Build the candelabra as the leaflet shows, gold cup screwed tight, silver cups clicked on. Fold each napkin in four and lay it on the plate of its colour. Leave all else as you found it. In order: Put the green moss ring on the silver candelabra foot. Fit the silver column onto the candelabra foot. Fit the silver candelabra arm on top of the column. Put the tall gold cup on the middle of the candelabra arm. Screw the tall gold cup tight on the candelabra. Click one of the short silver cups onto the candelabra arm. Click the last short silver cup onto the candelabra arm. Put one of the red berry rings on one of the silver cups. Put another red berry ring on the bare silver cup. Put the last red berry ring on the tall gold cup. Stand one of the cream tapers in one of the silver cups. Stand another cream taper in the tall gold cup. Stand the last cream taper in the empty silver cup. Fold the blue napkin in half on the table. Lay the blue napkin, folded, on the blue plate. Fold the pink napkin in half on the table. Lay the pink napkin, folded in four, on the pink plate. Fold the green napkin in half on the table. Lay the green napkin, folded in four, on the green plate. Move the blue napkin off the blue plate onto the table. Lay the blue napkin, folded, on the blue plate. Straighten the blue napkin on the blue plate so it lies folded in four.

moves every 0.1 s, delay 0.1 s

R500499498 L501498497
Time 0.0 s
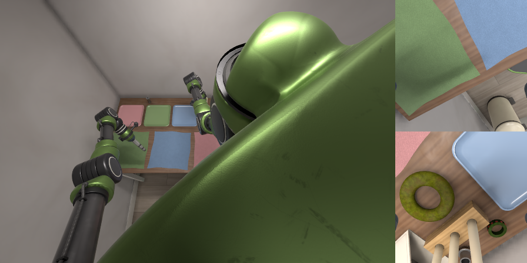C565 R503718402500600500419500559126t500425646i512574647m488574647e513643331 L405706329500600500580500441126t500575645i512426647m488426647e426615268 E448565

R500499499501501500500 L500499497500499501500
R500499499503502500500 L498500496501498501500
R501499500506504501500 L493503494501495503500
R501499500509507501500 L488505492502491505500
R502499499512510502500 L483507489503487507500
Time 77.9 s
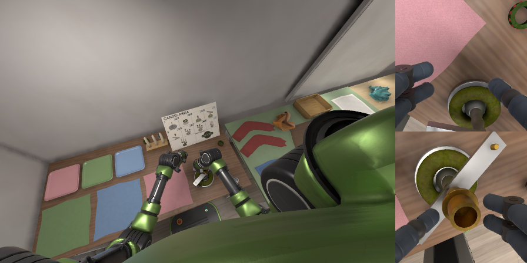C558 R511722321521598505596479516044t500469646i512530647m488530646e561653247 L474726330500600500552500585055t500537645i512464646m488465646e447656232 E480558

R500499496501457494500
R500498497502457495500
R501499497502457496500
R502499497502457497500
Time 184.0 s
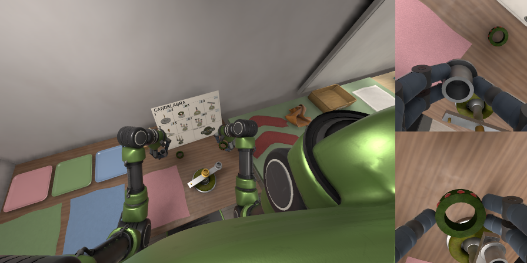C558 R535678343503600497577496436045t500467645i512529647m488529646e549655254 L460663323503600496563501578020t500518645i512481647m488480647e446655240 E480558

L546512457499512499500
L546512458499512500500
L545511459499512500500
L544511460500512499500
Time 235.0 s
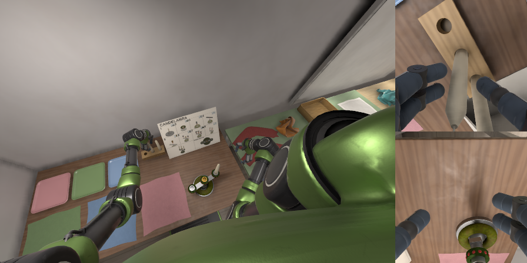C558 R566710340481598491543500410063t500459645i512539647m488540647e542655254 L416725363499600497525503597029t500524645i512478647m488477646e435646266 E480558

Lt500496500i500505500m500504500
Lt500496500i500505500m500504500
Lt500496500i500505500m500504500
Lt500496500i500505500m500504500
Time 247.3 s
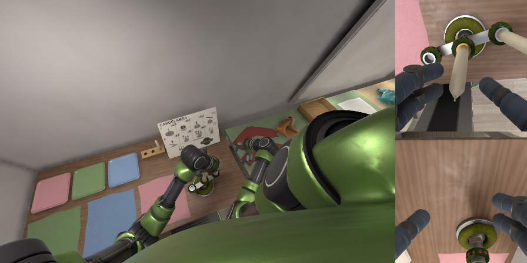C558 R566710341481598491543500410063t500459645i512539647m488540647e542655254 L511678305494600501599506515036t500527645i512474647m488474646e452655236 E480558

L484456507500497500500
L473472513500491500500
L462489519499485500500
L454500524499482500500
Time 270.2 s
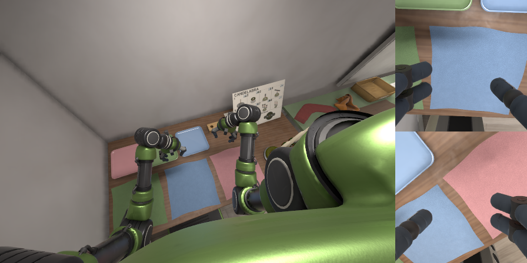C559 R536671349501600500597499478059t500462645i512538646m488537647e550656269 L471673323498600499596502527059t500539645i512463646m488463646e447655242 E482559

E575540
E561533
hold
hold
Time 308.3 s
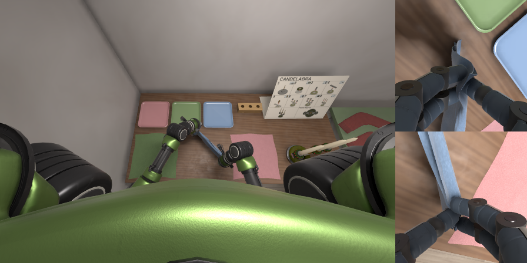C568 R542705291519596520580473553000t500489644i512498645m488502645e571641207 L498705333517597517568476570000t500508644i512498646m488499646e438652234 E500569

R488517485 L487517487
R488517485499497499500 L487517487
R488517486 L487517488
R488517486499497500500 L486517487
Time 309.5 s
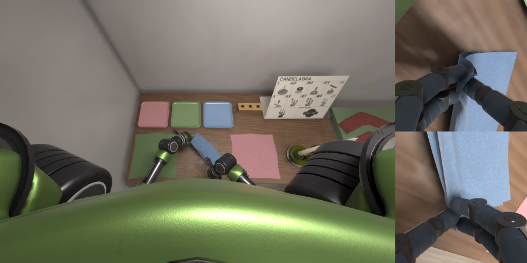C568 R529722278520596520575472560000t500489644i512498645m488502645e590641219 L486722321517597517568476570000t500508644i512498646m488499646e435648221 E500569

R491515487 L489514489
R493511490499498500500 L492511492
R495508493 L494508495
L496504497
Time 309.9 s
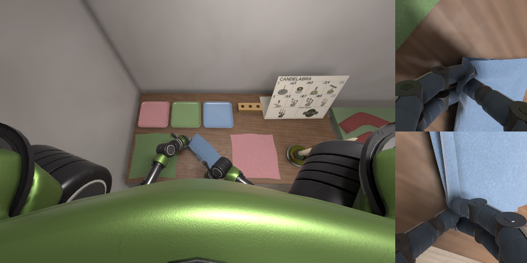C568 R526727275519596520573472562000t500489644i512498645m488502645e593642225 L482726317517597517568476570000t500508644i512498646m488499646e436647218 E500569

hold
hold
hold
hold
hold
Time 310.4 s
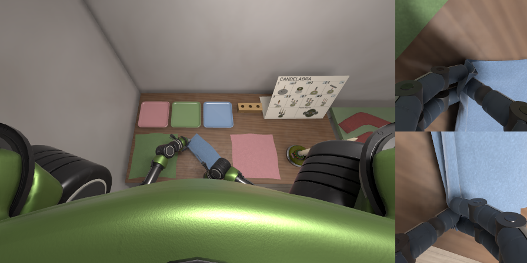C568 R525728274519596520573473563000t500489644i512498645m488502645e593642226 L482727316517597517568476570000t500508644i512498646m488499646e436647218 E500569

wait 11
R501500498t500526484i500482488m500481488 L499500500t500474483i500522487m500519488
R500500497t500511493i500499496m500497496 L498500499t500490493i500505495m500503496
R499500496t500493500i500517501m500515501 L497500498t500510500i500486500m500484500
R498500495t500485502i500524502m500521502 L496499497t500517502i500479501m500482501
R497500495t500482503i500526502m500523502 L496499497t500520502i500477501m500477501
R496500496t500489502i500516501m500514501 L496500496t500512502i500486501m500486502
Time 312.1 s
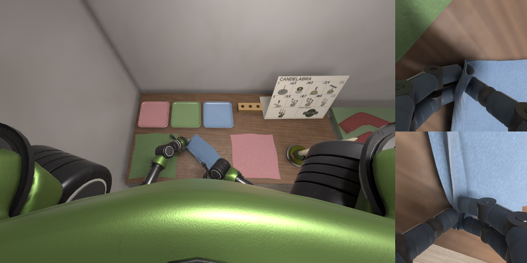C568 R525728273519596520573473563008t500485644i512510645m488512646e594642227 L481727316517597517568476570008t500514644i512489646m488489645e436647217 E500569

R496500496i500506500m500505500 L496500496t500504500i500495500m500493500
R496500496 L496500495m500499500
R496500496t500501500i500499500m500499500 L497500496t500499500i500501500
L497500497
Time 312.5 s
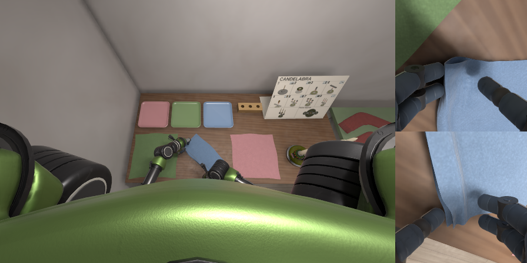C568 R524728272519596520573473563033t500474646i512525646m488525647e595642229 L480727315517597517568476570033t500526645i512475647m488476646e436646215 E500569

R498500498 L498500498
hold
hold
hold
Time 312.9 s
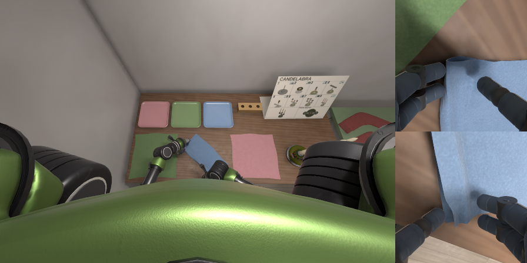C568 R523728271519596520573473563032t500475646i512524646m488524647e595642230 L479727314517597517568476570032t500525645i512476647m488476646e437646214 E500569

R497498497t500494500i500506500m500506500 L498499497t500506500i500494500m500494500
R495495495 L496497495
R494487494498500502500i500505500 L495490494499500502500
R496478496495500505500 L495482495497500503500
R501470501493500507500 L498474495494500506500
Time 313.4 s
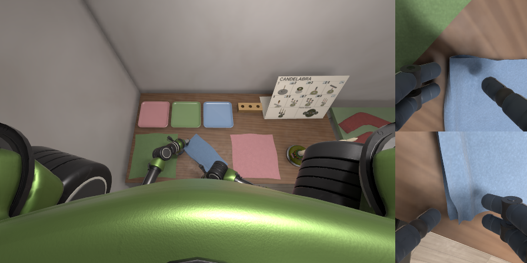C568 R522727270519596520573473563041t500471646i512529647m488528647e596642231 L478727313517597517568476570041t500530645i512472647m488471646e437645213 E500569

R506466507492501509500 L501470493493501507500
R508473511494507508500 L504473491494504507500
R510483513496514506500 L506480490495509506500
R513492517497519504500 L507489490497514505500
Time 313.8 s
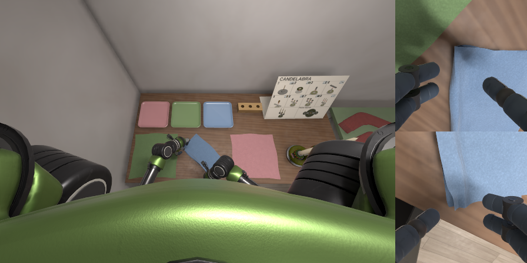C568 R522718271512599512575483564043t500469646i512530647m488530647e593640220 L478719311511599511570484570044t500531645i512470647m488470646e434645213 E500569

R517496521498521503500 L508494492498519504500
R520498525499522503500 L508497492499521503500
R521498526499522503500 L509499491499522502500
R522498527499522503500 L511499489499523502500
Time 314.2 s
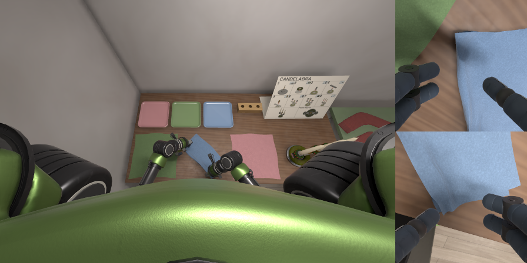C568 R527714277508600506589490545043t500469646i512530647m488530647e583639210 L480715307506600506582491556044t500531645i512470647m488470646e433646214 E500569

R522498527499522502500 L512500488499523502500
R520498527499522502500 L512500487499523502500
R518499526499522503500 L512500487499523502500
R516500525499522503500 L512500487500523502500
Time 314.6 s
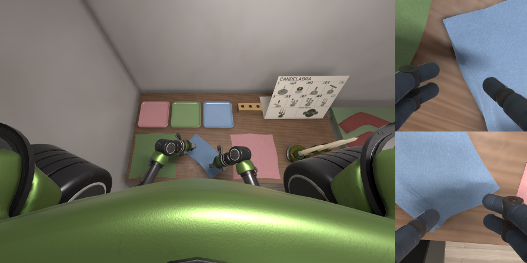C568 R534714286505600503598494521043t500469646i512530647m488530647e568641207 L484715304505600504594494533044t500531645i512470647m488470646e433646217 E500569

R513501525499522503500 L513500487500522502500
R510502527499522502500 L513500487499522502500
R506504528498522502500 L512500487499522502500
R502506531498522501500 L512500487499523502500
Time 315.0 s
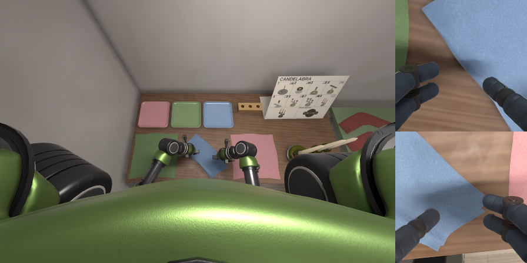C568 R538714295502600500600498496043t500469646i512530647m488530647e559643209 L488715299503600503600497508044t500531645i512470647m488470646e431647220 E500569

R498508532498522501500 L512500487499523502500
R494510533498522501500 L511500488499523502500
R490511533499522501500 L510500490499522502500
R488512532499522501500 L509500491499522502500
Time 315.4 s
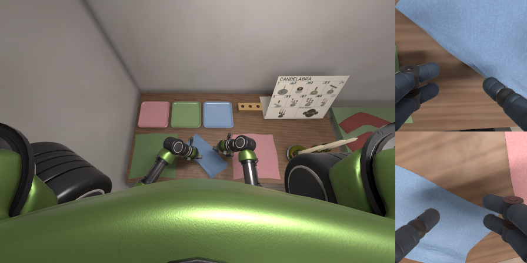C568 R538717305500600497596499472043t500469646i512530647m488530647e558647217 L492715295501600502598499482044t500531645i512470647m488470646e431648224 E500569

R487512530499522502500 L509501493499522502500
R487511528499521502500 L513504493499522501500
R489509525499518502500 L518509494500521501500
R491507519499514501500 L522514499500521500500
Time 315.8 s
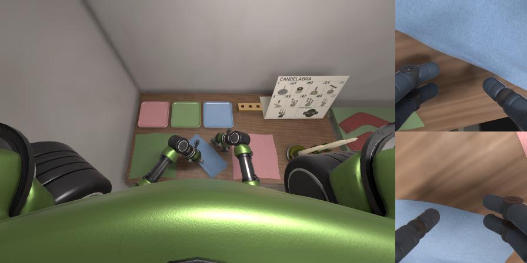C568 R534721315498600495586499449043t500469646i512530647m488530647e560649225 L495716293499600501591501458044t500531645i512470647m488470646e432650228 E500569

R494504513499509500500 L521519503500520500500
R496503506500505500500 L516522505500514500500
L511524504
L505521502500503500500
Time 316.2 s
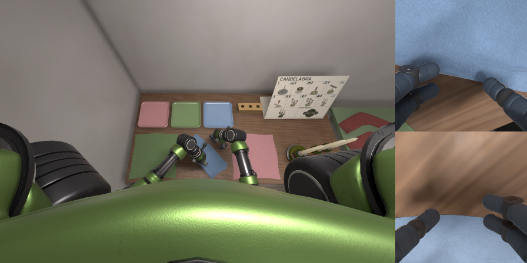C568 R531723320497600494579499438043t500469646i512530647m488530647e560651229 L502721293499600501580502440044t500531645i512470647m488470646e435652236 E500569

L502515501
R500499499 L500508500
L500504500
hold
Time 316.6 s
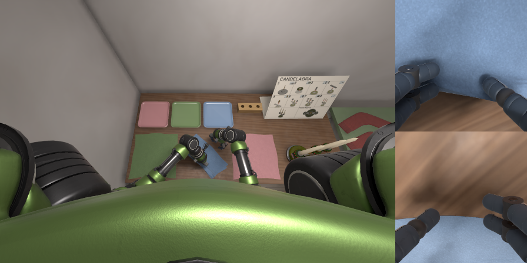C568 R531723320497600494578499438043t500469646i512530647m488530647e561651229 L503727294499600501578502437044t500531645i512470647m488470646e437652239 E500569

hold
hold
L500501499
L501503500
L501505500
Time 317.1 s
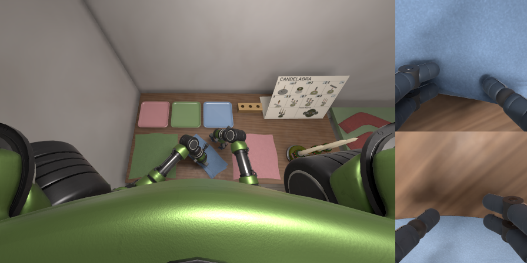C568 R531723320497600494578499438043t500469646i512530647m488530647e560651229 L503727294499600501578502438044t500531645i512470647m488470646e437652239 E500569

L502507501
L502507501
L501506501
hold
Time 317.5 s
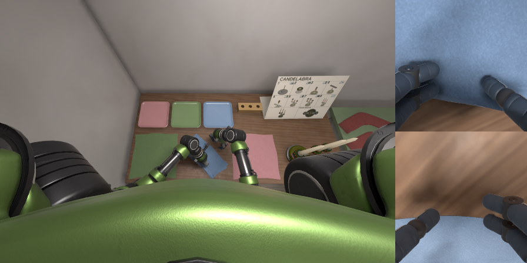C568 R531723320497600494578499438043t500469646i512530647m488530647e561651229 L504729294499600501578502438044t500531645i512470647m488470646e438653239 E500569

L500502500
hold
R500500500
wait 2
Lt500496500i500505500m500505500
hold
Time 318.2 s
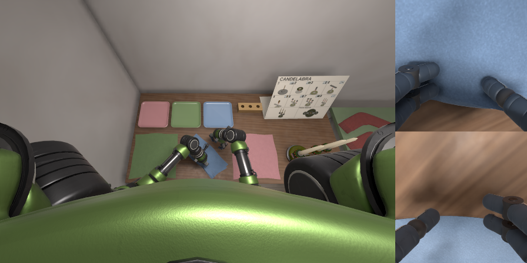C568 R531723320497600495578499438043t500469646i512530647m488530647e560651229 L504730295499600501578501437044t500531645i512470647m488470646e438653240 E500569

Lt500496500
Lt500496500i500505500m500504500
Lt500496500i500505500m500504500
Lt500496500i500505500m500504500
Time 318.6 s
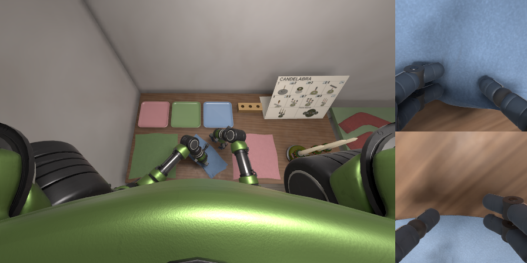C568 R531723320497600494578499438043t500469646i512530647m488530647e560651229 L504730295499600501578501438034t500527645i512476647m488475646e438653240 E500569

Lt500496500i500505500m500504500
Lt500496500i500505500m500504500
Lt500496500i500505500m500504500
Lt500496500i500505500m500504500
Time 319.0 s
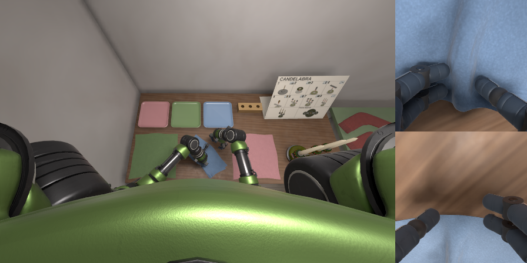C568 R531723320497600494578499438043t500469646i512530647m488530647e560651229 L504730295499600501578501438025t500522645i512481646m488480646e438653240 E500569

Li500505500m500504500
Lt500497500i500505500m500504500
Lt500497500i500505500m500504500
Lt500497500i500505500m500504500
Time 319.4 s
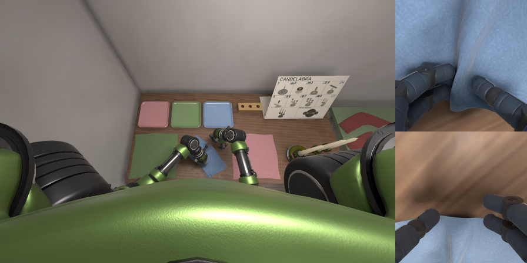C568 R531723320497600494578499438043t500469646i512530647m488530647e560651229 L504730295499600501578502438017t500519645i512486646m488484646e438653240 E500569

Lt500497500i500505500m500504500
Lt500497500i500505500m500504500
Lt500497501m500504501
Lt500497501i500504501m500504501
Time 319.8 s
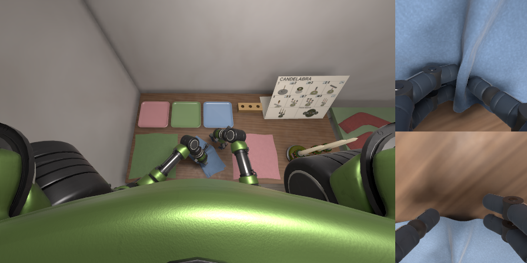C568 R531723320497600494578499438043t500469646i512530647m488530647e560651229 L504730295499600501578502438008t500515645i512491646m488489646e438653240 E500569

Lt500497500i500504500m500504500
Lt500495500i500505500m500505500
Lt500495500i500506500m500505500
Lt500498500m500505500
Lt500500499i500502499m500506499
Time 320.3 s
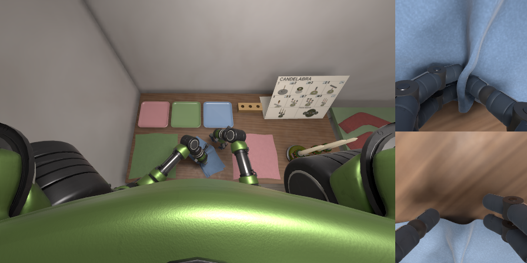C568 R531723320497600494578499438043t500469646i512530647m488530647e560651229 L504730295499600501578502438002t500512646i512494647m488493647e438653240 E500569

Lt500497499i500504499m500503499
Lt500484493i500512494m500511495
Lt500473486i500521489m500519490
Lt500466479i500527484m500525485
hold
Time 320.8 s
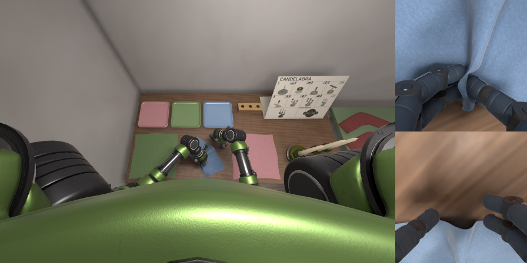C568 R531723320497600494578499438043t500469646i512530647m488530647e560651229 L504730295499600501578502438000t500512646i512496647m488496646e438653240 E500569

Lt500470481
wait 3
L500500499
L500499499
L499498499501500499500
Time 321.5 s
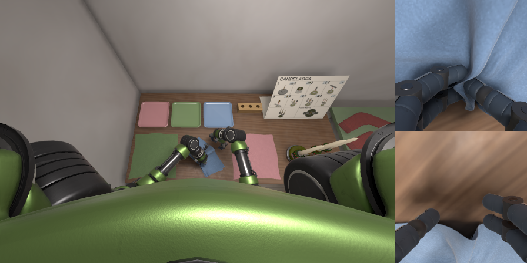C568 R531723320497600494578499438043t500469646i512530647m488530647e560651229 L504730295499600501578502438000t500509644i512497646m488498646e438653240 E500569

L499496499502500498500
L499496499506500495500
L499497498509500493500
R499500498500501500500 L498498497511500491500
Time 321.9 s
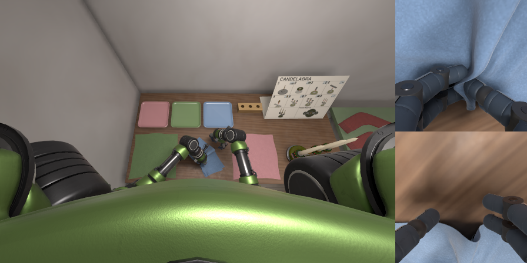C568 R531723320497600494578499438043t500469646i512530647m488530647e560651229 L504729295501600504578502438000t500509644i512498646m488498646e437652238 E500569

R497500496 L498498498512500490500
R494500493499502500500 L498498498513500489500
R492499490499502500500 L498499498513500489500
R490500488499503500500 L498499498513500489500
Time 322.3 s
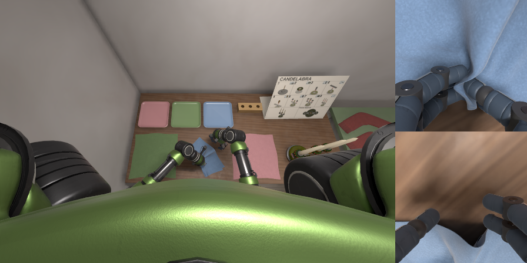C568 R530723319496600494578499437043t500469646i512530647m488530647e561650228 L504729294511598517578501438000t500509644i512498646m488498646e431651231 E500569

R488500486499503500500 L499499498513500490500
R487500484499503501500 L499499498512500491500
R487500484499504501500 L499499498510500491500
R487500484499504501500 L499500498508500493500
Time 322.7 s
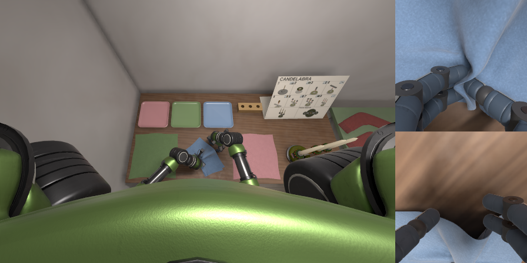C568 R527723316496600493576498435043t500469646i512530647m488530647e564650226 L503728294521593529578502438000t500509644i512498646m488498646e426648225 E500569

R486501484498504500500 L499500499506500495500
R486502484498504500500
R487504485498504501500
R490509488
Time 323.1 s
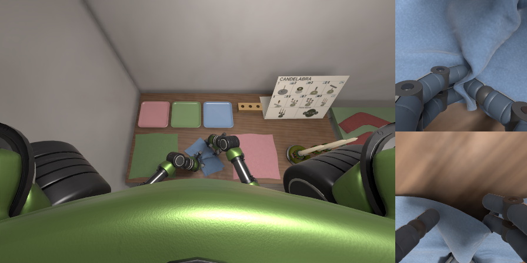C568 R523723310496600491572497431043t500469646i512530647m488530647e568649224 L503728294528588537578501438000t500509644i512498646m488498646e424646222 E500569

R494514492
R496516496
R498516498
R499513499
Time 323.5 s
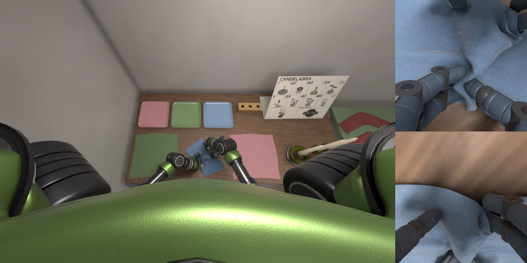C568 R520727307495599490571497429043t500469646i512530647m488530647e569648224 L503728294528588538578501438000t500509644i512498646m488498646e424646222 E500569

R500509499
R500505500
hold
Rt500499500
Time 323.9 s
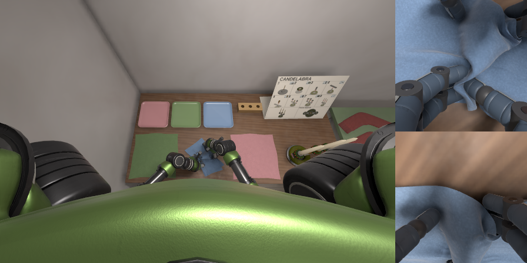C568 R520730307494599490571497429043t500470645i512530647m488530647e569649225 L503728294528588538578501438000t500509644i512498646m488498646e424646222 E500569

R501502499500500499500
hold
hold
Rt500498501
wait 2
